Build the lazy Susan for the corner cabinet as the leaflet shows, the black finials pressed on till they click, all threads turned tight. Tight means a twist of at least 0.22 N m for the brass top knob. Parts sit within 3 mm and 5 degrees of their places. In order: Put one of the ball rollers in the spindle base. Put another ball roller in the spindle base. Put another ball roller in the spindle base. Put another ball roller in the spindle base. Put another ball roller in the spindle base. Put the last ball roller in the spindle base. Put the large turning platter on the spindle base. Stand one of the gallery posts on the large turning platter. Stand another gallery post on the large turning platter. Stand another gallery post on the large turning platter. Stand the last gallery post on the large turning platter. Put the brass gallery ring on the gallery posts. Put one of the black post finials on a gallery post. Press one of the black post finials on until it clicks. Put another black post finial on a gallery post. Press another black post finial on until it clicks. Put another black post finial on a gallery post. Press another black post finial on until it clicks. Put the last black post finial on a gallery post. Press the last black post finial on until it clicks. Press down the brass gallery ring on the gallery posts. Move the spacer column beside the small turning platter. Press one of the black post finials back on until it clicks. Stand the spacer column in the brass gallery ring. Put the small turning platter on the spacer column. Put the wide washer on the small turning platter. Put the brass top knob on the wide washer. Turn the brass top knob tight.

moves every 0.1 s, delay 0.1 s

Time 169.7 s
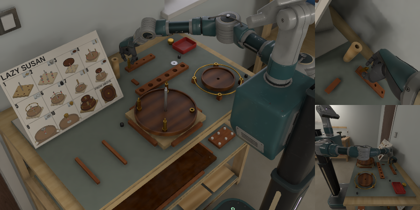C545 R463754573501600500415501553013t515527625i515567626m506543574r490540566l479539560e565693545

hold
R500499498501500500500
hold
hold
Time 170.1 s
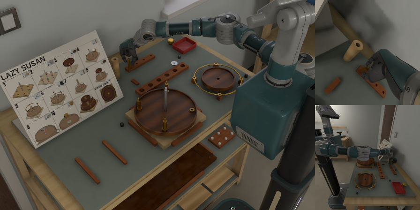C545 R463755573501600500415500553013t515527625i515567626m506543574r490540566l479539560e565693545

hold
Rt500504500i500496500
Rt500506500i500494500
Rt500506500i501493500
Rt500506500i501493500
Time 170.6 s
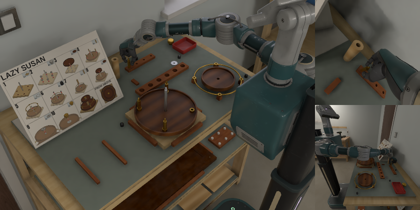C545 R463755573501600501415500553008t515530625i515564626m506543574r490540566l479539560e565693545

Rt500506500i501493500
Rt500502499i500497499
Rt501506497i501493497m500500499r500500499
Rt501511496i502489496m500500497r500500497l500500498
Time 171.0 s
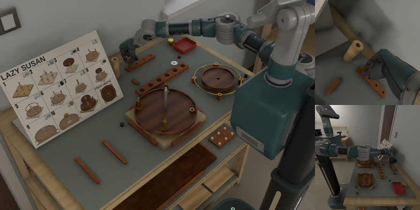C545 R463755573501600501415500553002t515534625i516559627m506543574r490540566l479539560e565693545

R501497499t501515495i502487495l501500497
R501486498m500500497r500500497
R502473498500501500500m500500497r500500497l501501497
R506464494500505500500m500500497r500500497
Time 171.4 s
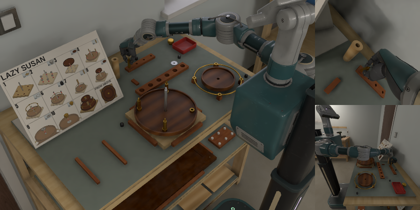C545 R463755573501600501415500553001t515535624i516558626m506544571r490540564l479539557e565692546

R512462490500509500500t502514496m500500497r500500497l500500498
R518472487500514500500m500500497r500500497l500500498
R521485486499517500500
R522496485499519500500t502513496m500500497r500501497l500501498
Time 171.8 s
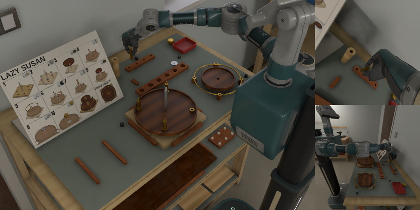C545 R468740570500600501422500563001t515535624i516558625m506544568r490540560l479539554e570683549

R523499484500519500500
R523499484500519500500m500500497l500501498
R523499484500519499500
R523500484500519499500m500501498r499501499l500501499
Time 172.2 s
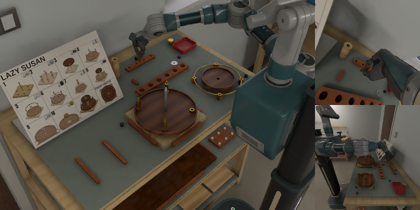C545 R478739564500600500443499582001t515535624i516558625m506544565r491541557l479540552e576678551

R523500484499518499500
R523500484499518499500
R522500484500519499500r500502499l500501500
R521500483500519499500
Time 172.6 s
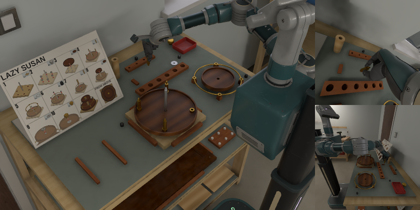C545 R488739558500600500467500594002t515535624i516558625m507545563r490542556l478541551e578676551

R521500483499519499500
R521500482499519500500
R520500481499519500500
R519501480499519499500
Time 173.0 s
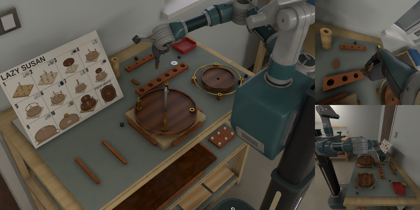C545 R496739553500600500491500600002t515535624i516558625m507545563r490543556l478542551e577675551

R518501480499519499500
R517500479500519499500e492494495
R516500479499518499500e491487493
R515500478499518499500e489485491
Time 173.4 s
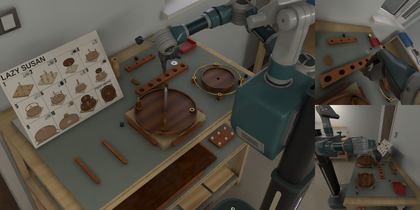C545 R505739545499600500522500598002t515535624i516558625m507545563r490543556l478542551e575674550

R515500478499519499500e490486491
R515499477500519499500e490487491
R515499477500519499500e491487491
R513500476499519500500e490487490
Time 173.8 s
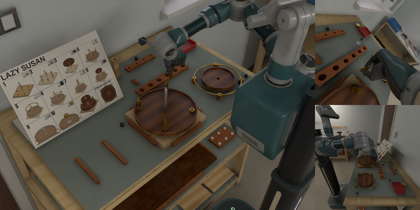C545 R511739538500600500544500590002t515535624i516558625m507545563r490543556l478542551e572668546

R512500475499519500500e490488490
R511499475499519500500e491493492
R511500475499519499500
R511500474499519499500
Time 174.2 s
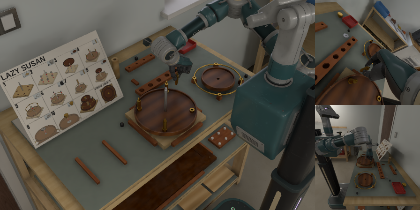C545 R518739527499600500570500572002t515535624i516558625m507545563r490543556l478542551e568663542

R511500474499519499500
R510499473500519500500
R509499473500518500500
R509500473499518500500
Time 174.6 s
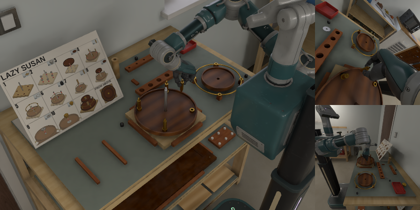C545 R522739516500600500587500550002t515535624i516558625m507545563r490543556l478542551e565664541

R510500474499519499500
R510500474499519499500
R509499473499519500500
R509499474500518500500
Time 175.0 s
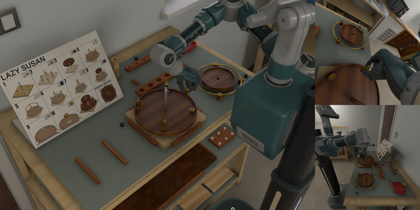C545 R526739507500600500596500528002t515535624i516558625m507545563r490543556l478542551e564665540

R509500476500517500500e500498499
R507503481500513500500
R505505487499509500500
hold
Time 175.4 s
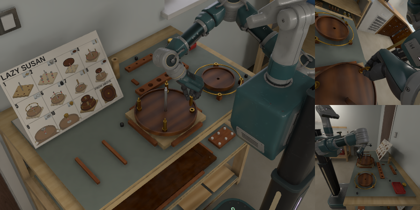C545 R530739497500600501600500502002t515535624i516558625m507545563r490543556l478542551e563665540

hold
R500500499500500500500
hold
hold
hold
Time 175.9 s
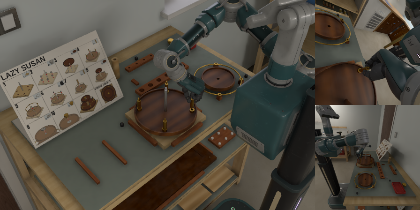C545 R531740495500600500600500497002t515535624i516558625m507545563r490543556l478542551e564666540

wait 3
R499500499
hold
R500500499
hold
hold
R501502498500500499500
R502504498501500498500
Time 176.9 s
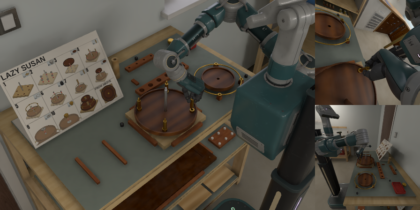C545 R531740495500600500600500497002t515535624i516558625m507545563r490543556l478542551e563666540

R502505498
R501505498500500499500
hold
hold
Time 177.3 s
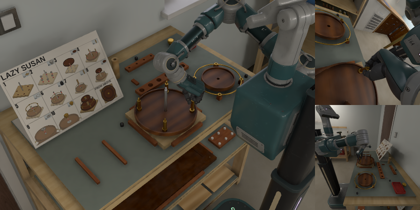C545 R532742495502600500600498497002t515535624i516558625m507545563r490543556l478542551e563667540

hold
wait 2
R500503499
R500506499
hold
